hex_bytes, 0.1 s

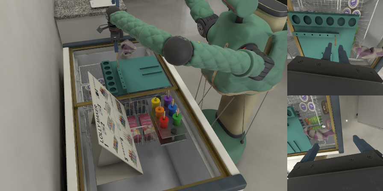R -189 633 1606, 0 100 0, -32 0 95, 110. L -159 743 1230, 0 100 0, -7 0 100, 22. Base. Camera 906, 0 67 74, 100 0 0

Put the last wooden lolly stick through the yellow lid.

8008008008008008000008067FF868800800800CCE800800800
